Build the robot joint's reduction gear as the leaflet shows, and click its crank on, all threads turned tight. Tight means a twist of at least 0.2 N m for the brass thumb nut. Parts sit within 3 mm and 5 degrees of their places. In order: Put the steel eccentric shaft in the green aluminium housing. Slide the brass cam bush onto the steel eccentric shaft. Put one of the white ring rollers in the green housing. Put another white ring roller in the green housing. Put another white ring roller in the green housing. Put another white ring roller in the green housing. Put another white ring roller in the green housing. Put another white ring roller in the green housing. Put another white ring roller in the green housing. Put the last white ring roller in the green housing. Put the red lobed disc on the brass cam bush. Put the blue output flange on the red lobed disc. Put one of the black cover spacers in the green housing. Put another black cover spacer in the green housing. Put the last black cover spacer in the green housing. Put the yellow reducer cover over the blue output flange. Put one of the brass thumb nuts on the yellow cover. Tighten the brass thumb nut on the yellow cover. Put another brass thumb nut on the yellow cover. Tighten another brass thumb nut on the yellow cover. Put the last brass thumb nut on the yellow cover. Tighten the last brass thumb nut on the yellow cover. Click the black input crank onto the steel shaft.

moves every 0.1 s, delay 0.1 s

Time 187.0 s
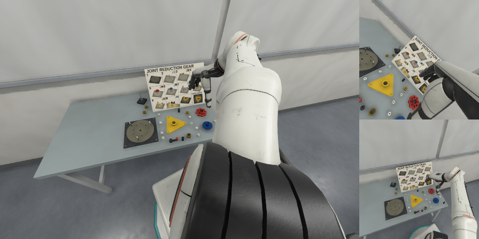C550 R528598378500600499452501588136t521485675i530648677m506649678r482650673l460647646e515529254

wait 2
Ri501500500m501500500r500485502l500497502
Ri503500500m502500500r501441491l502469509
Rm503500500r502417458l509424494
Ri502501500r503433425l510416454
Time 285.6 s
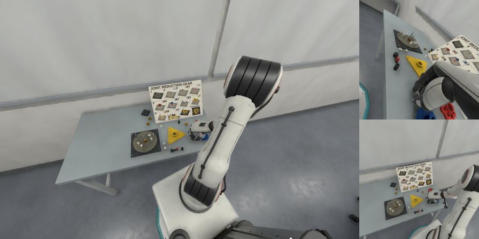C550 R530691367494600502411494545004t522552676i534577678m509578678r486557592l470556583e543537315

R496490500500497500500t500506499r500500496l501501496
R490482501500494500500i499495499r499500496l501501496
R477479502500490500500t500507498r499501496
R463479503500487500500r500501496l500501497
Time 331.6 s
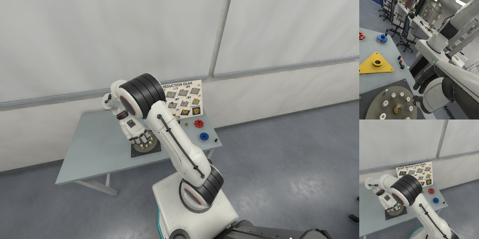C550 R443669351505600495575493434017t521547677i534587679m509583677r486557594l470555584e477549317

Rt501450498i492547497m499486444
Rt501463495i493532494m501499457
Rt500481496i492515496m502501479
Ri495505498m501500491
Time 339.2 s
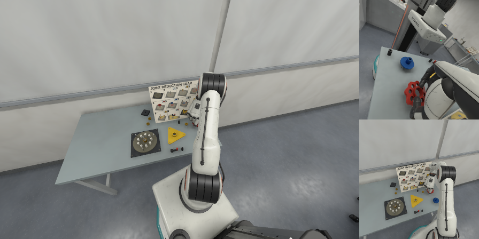C550 R534688402500600500460500408017t524538655i525590657m509562592r486558583l470558575e532566351

R456474481499513501500t500508497i501492497m500502498r499502498l500501498
R454475480499513501500t500509497m500502498l500501499
R454477480499512501500t501510497i502490496r499502499
R454478480499511502500t501511496r500502499
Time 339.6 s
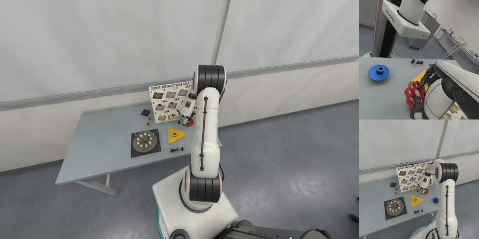C550 R513676394501600500442501419017t524538655i525590656m509564589r486560580l469559572e525551339

R453479480499511502500
R453481480499511501500
R452482479499511501500
R452483479500511502500
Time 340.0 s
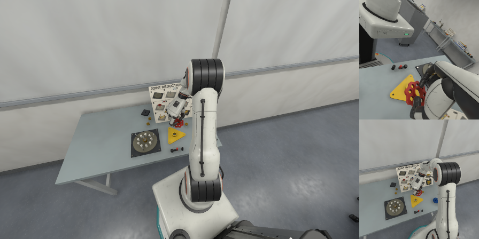C550 R495669386502600500431501428017t524539654i525590656m509564589r486561580l469559572e520544331

R452484479500511502500
R452485479499511502500
R451487479499512502500
R450490479500512502500
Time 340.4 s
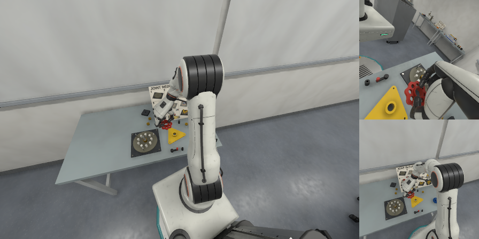C550 R474663377502600500420501440017t524539654i525590656m509564589r486561580l469559572e515538321

R451493479500512502500
R450497479500513502500
R451503479500513502500
R454513480500514502500
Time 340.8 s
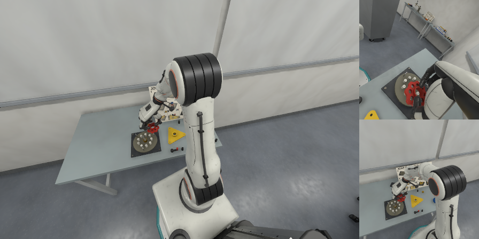C550 R450661367502600500409501458017t524539654i525590656m509564589r486561580l469559572e509533311

R461524483500514502500
R474536488500512502500
R487543494501508502500
R497539498501504502500
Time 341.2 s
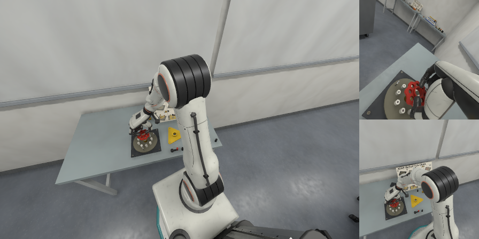C550 R438676362502600499403501474017t524539654i525590656m509564589r486561580l469559572e503536314

R501530500
R501516500
R501505500
hold
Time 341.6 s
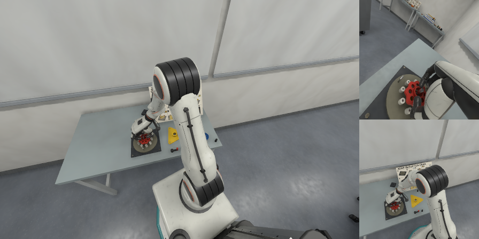C550 R438684362501600500403500475017t524539654i525590656m509564589r486561580l469559572e500539319

Rt501507498i501493497
Rt500504499i500495498
hold
hold
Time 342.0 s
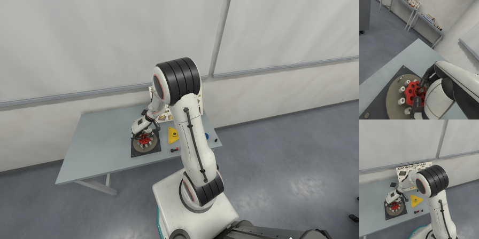C550 R438684362500600500403500475018t524538655i525590656m509564589r486561580l469559572e500539319

R502500499
hold
hold
hold
R501501500500497500500
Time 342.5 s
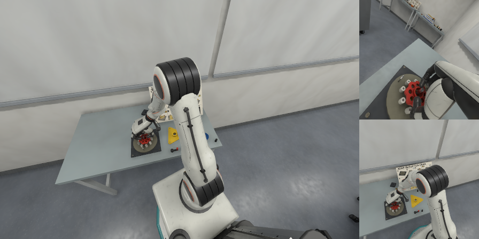C550 R438685362500600500403500475018t524538655i525590656m509564589r486561580l469559572e501539319

R501503500500494500500
R500505500
R500505500t500507498i501494497
R501503499t500506499i501495498
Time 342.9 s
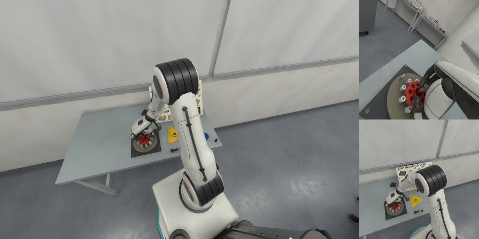C550 R438686362500600500405500470018t524538655i525590656m509564589r486561580l469559572e499541321

R501500499500500500500
R501499499t501505498
hold
R501500499
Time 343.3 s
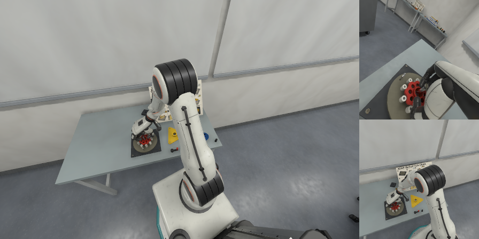C550 R438687362501600500405500470018t524538655i525590656m509564589r486561580l469559572e499541321

R501505499
R501509499
R501507500
hold
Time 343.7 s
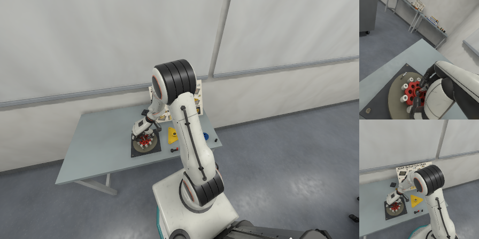C550 R438689362501600499405500470018t525537654i525589656m509564589r486561580l469559572e498542323

Rt500507499
Rt500508499i501494498
Rt500506499i501495499
Rt500502499i500498499
Rt500499500i500501500
Rt500498500
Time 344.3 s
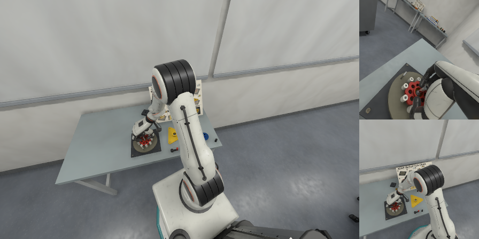C550 R438689362500600500405500470019t525537654i525590655m509564589r486561580l469559572e498542323

Rt500498500i500502500
Rt500498500
Ri499502501
Rt499498501
R501499500i499502501
R501491500
R501481499t500499501i500502501
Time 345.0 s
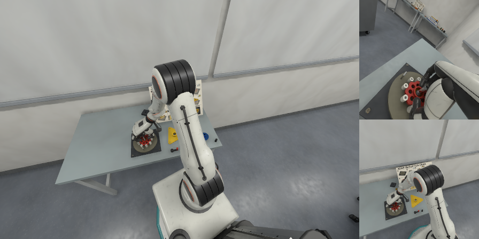C550 R438689362501600500405500470023t524534654i524592656m509564589r486561580l469559572e499542322

R501472499t500502500i500502500m500498505r500499502l500499502
R501467499t500503500i500502500m500499508r500499505l501497507
R500463500t500503500m500499508r500498505l501498505
R501463499t500502500m500500509r500497509l502497505
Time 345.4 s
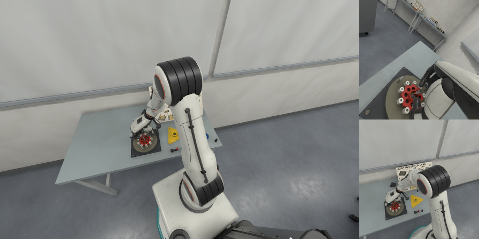C550 R438679362500600500404500470022t524535654i524595656m509563594r486560582l469558575e502538316

R501476499m500499508r500498507l501498504
Rm500499506r500501505l501498504
Rr500500503
Rl500501502
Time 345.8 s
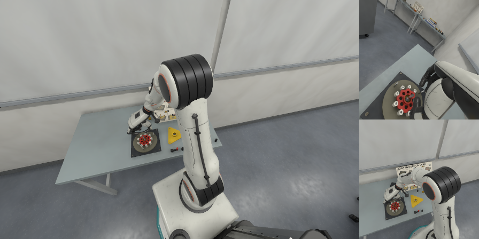C550 R438669362500600500404500470020t524537654i524595656m509562604r486558591l470554582e505534310

Ri500500501
Rt500497505i500504506m500500506
Rt500483517i501522519m498507532
Rt501467522i502541521m498540562r500500501
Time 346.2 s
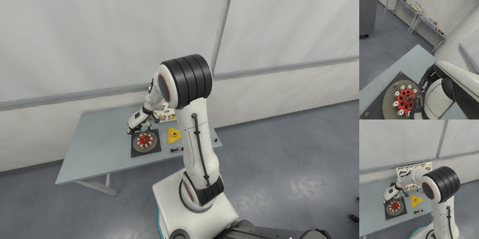C550 R438669362501600500405500470030t524531663i524604667m508561618r486557593l470555584e505534311

Rt499459514i505544510m500575560l501500501
Rt497466502i504524500m502568533
Rt497481498i507510498m502542507l500500501
Rm501520500
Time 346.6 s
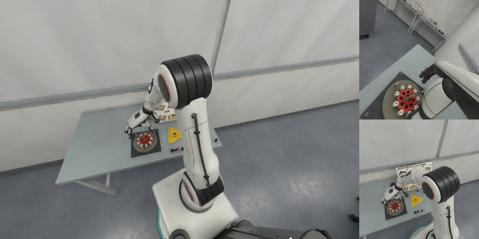C550 R438669362501600500405500470131t522489676i529647677m508635678r486557594l470555584e505534311

Rm500510500
hold
hold
R509495503500493500500t500509501i500492501m500494500
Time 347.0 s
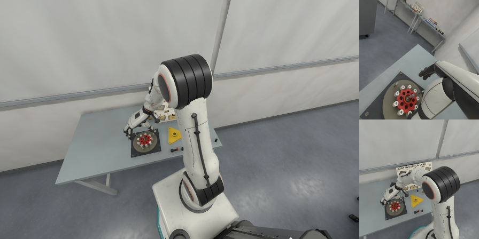C550 R438669362501600500405500470136t522484675i534649677m509649678r486557594l469555585e505534311

R520491507500486500500t500515501i500487501m500489500
R531493513500484500500t500515501i500487500m500487500
R540498516499483500500t500512500i500489500m500487500
R545501518499483500500t499513500i500488500m500488500
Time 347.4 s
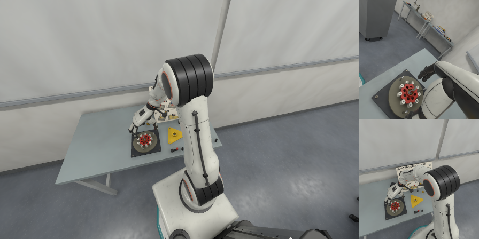C550 R450666367500600500414500449110t522502677i533632678m509634678r486557594l469555585e507536315

R548503519500484499500t500513500i500487500m500488500
R548505519500486499500t500513500i500488500m500488500
R547506518500486499500t500511500i500488500m500488500
R547507518500486498500t500509500i500488500m500488500
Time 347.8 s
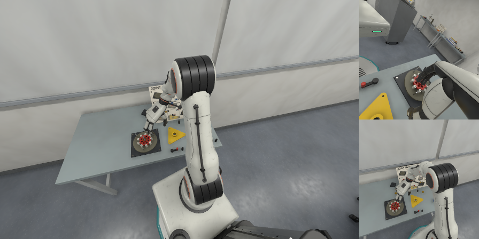C550 R467668374498600500425499434081t521517677i533618678m509620678r486557594l469555585e510539322

R547507518500486498500t500509500i500488500m500488500
R547508518500486498500t500509500i500488500m500488500
R547508518500487498500t500509500i500488500m500488500
R547509519500487498500t500509500i500494500m500488500
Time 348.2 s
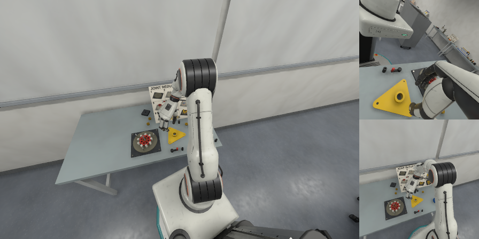C550 R489672383499600499443499418049t521530677i533600678m509602678r486557594l469555585e516545332

R546510518500486499500t500509500i500495500m500495500
R546511518501486499500t500503500i500496500m500496500
R546511518501486498500t500504500i500497500
R545511517501486498500t500503499m500497499r500500499l501500499
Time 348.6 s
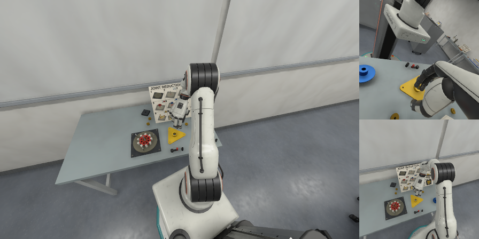C550 R509677392498600499461498408036t521537677i533594678m509594678r486557594l469555585e521553341

R545513517501485498500t500502500m500499500r499500500l501500500
R543514517501484499500
R541515516501484499500
R533516513501484498500
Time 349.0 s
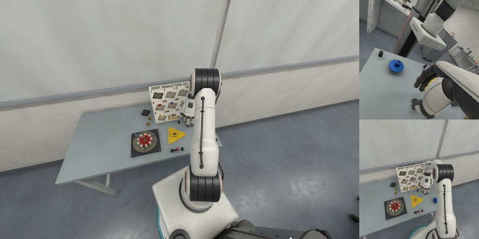C550 R527683399498600498483498402033t521539677i533594678m509593678r485557594l470555585e526561348

R523515508501485498500
R512509504501490498500
hold
hold
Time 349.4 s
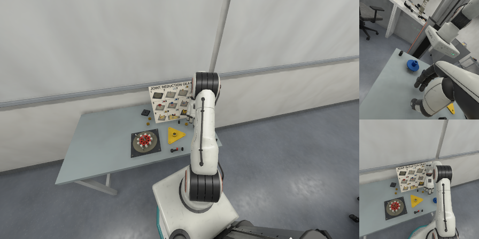C550 R534688402499600498497498400033t521539677i533594678m509593678r485557594l470555585e526565351

hold
hold
hold
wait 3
R503493490499502500500
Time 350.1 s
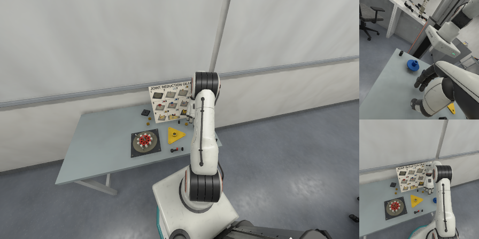C550 R534687402500600499497499400033t521539677i533594678m509593678r485557594l470555585e526564350

R508485480499504500500
R514480468499505501500
R517480460498506501500
R519481456498506500500
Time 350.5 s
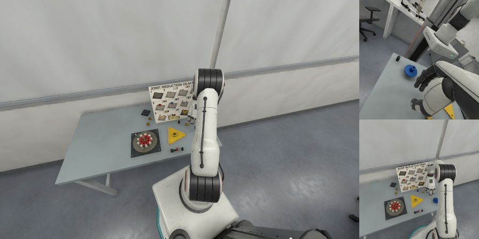C550 R537682394500600498492498400033t521539677i533594678m509593678r485557594l470555585e528558345

R519484456498506500500
R516490461497506501500
R513495469497506501500
R507498483498504500500
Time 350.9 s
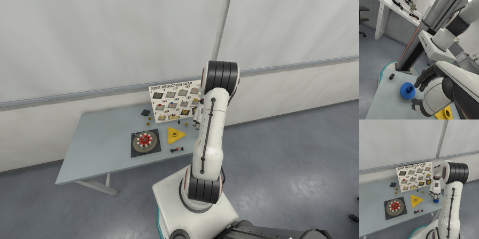C550 R545676375499600496482496402033t521539677i533594678m509593678r485557594l470555585e533545332

hold
hold
hold
R502507499499500500500
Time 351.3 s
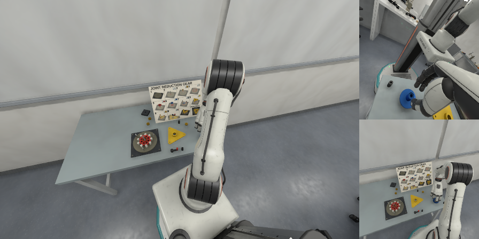C550 R546676372499600495480495402033t521539677i533594678m509593678r485557594l470555585e534545332

R503514499
R503516499
R502513499
R501511499500500499500
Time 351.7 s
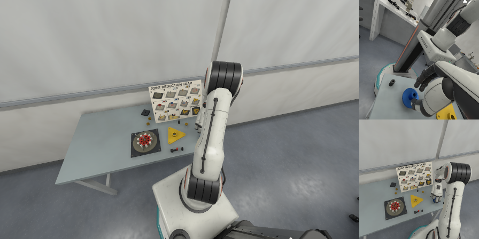C550 R548681372498600494480494402033t521539677i533594678m509593678r485557594l470555585e535549335

R500509499
R499505499
hold
hold
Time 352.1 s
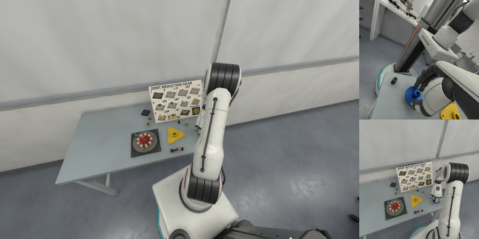C550 R548685372499600494480494402033t521539677i533594678m509593678r485557594l470555585e535550337

R500499499
Rt500503500i500497500m500497500
Rt500505500i500495500m500495500
Rt500505500i500495500m500495500
Rt500505500i500495500m500495500
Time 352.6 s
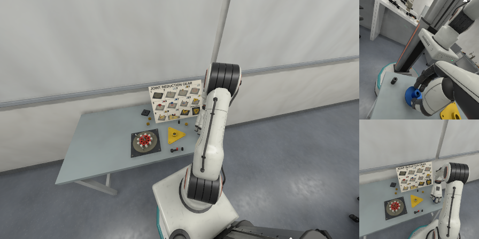C550 R548685372499600494480494402028t522542677i533591678m509590678r485557594l470555585e535550337

Rt500505500i500495500m500495500
Rt500505500i500495500m500495500
Rt499500500i500494500m500495500
Rt500503499i500498499m500499499
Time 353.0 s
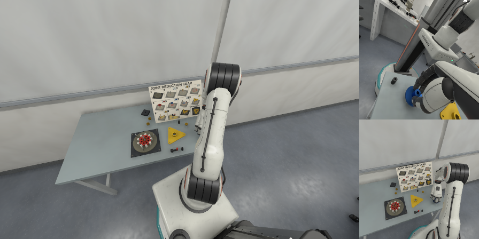C550 R548685372499600494480494402017t522547677i534585678m509585678r485557594l470555585e535550337

Rt500508497i499498498m500498498r500500497l500501497
Rt501513496i499498498m500498498r500500496l501500496
R499498499t501511497i499496499m500496498r500500496l501501496
R496491499500501500500t501509498r500500496l501501496
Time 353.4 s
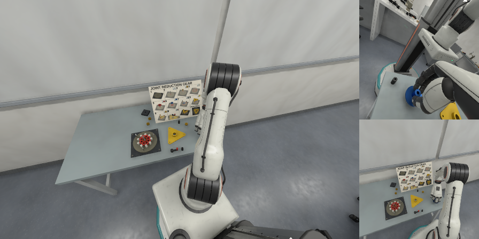C550 R548685372499600494480494402015t522548676i534585678m509585678r486557591l470556582e535550337

R491483498500503500500r500501496l501501496
R478480497500505500500i499495498r500501496
R464481496500506501500r500501496l500501497
R455482496500507501500
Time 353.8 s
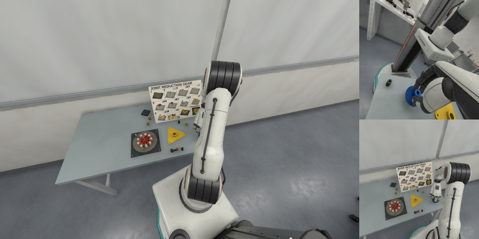C550 R541678371499600494475494403015t522548676i534585678m509584677r486558586l470557577e531545332

R451483495499507500500r500501496l500501497
R450485495499506500500
R449487495500506501500r500501497l500501497
R450488495500506502500
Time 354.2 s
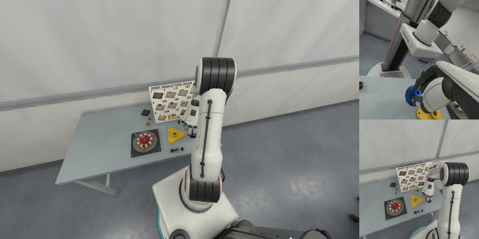C550 R523672369500600494467494406015t522548676i533585678m509584677r486559582l469558574e525542328

R451488495499506502500r499502498l500501499
R450488495499506502500
R449490495500505502500
R449490495500505502500
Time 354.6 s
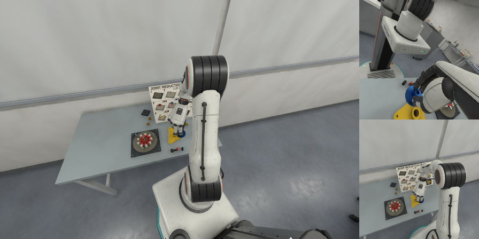C550 R501667367499600494459494409015t522548676i533585678m509584677r485560579l469559572e518539324

R449490495500506501500
R450491496500506501500
R449491496500506502500
R449492496500506502500
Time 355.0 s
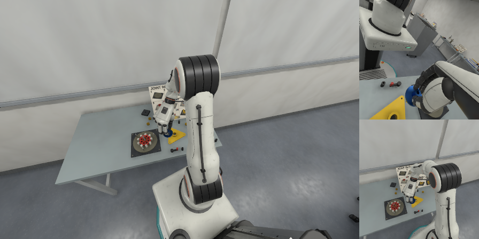C550 R476663365499600495451495413015t522548676i533585678m509584677r485560579l469560572e510538320

R449493495500506502500
R449494495500506502500
R450496495500507502500
R452499496500508501500
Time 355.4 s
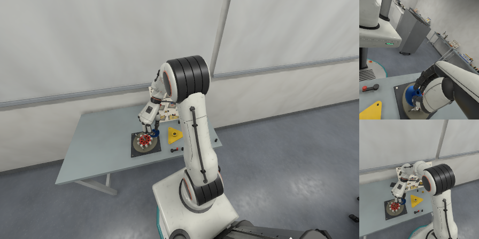C550 R454660363499600495443495418015t522548676i533585678m509584677r485560579l469560572e504539319

R457503496500507501500
R472512497500506502500
R488519499500504502500
R498513500
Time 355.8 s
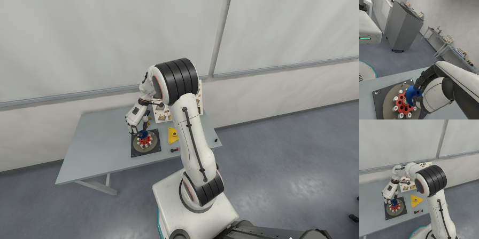C550 R439662362499600495436495423015t522548676i533585678m509584677r485560579l469560572e499541320

hold
R501499499
hold
hold
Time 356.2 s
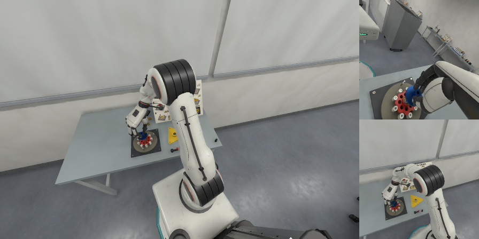C550 R438666361497600495435494424015t522548676i533585678m509584677r485560579l469560572e498542322

hold
R502499500
hold
R501499500
hold
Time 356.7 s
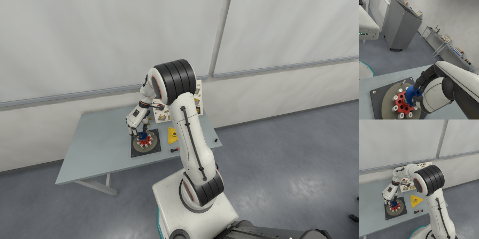C550 R438666362497600495435494424015t522548676i533585678m509584677r485560579l469560572e498542322

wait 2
R502500500501501500500
R503502501
R503505500500501501500
R502507500
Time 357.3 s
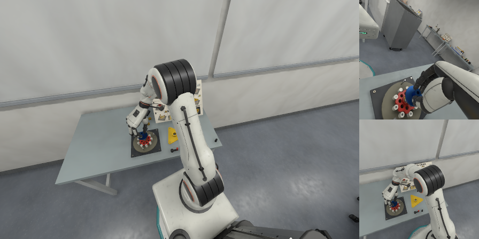C550 R439667362497600495435495425015t522548676i533585678m509584677r485560579l469560572e499542322

R501504499
hold
hold
hold
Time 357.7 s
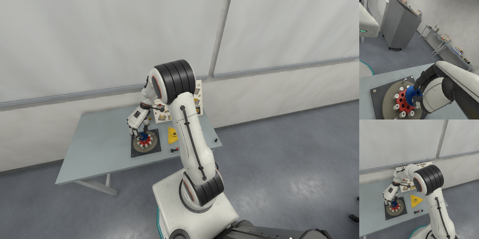C550 R439669362497600495434494425015t522548676i533585678m509584677r485560579l469560572e498542323

R501506500t501512497i499494499m499494498r500501500
R501512500t502521493i498489497m499490496r500500501l501499502
R501513499t503529489i498485495m499486494l501499501
R501510499t503529489l501500500
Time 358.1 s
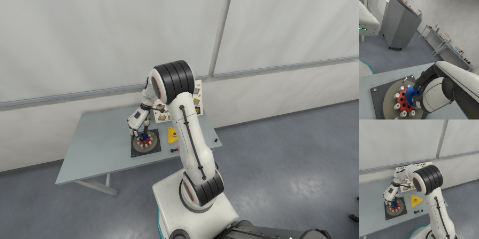C550 R439673362497600495434494425014t522549676i533585678m508583677r486560580l469559573e497544325

R501508499t503529489i497484494m500486494r500501499
R501507499t500527490
R501505499
R501504500
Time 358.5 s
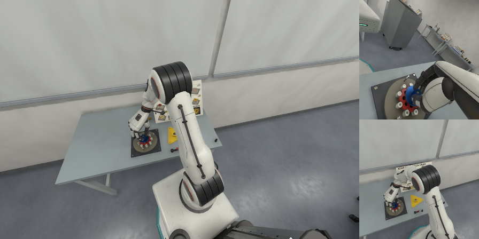C550 R439677362497600495434494425011t525551676i534584678m509582677r486561580l469559573e496545326

R501502500
hold
hold
R501502499500502500500
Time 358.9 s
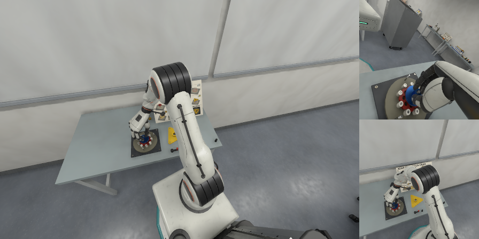C550 R439678362497600495434494425011t525551676i534584678m509582677r486561580l469559573e496546326

R501505499500503500500t498527489
R501504499
hold
hold
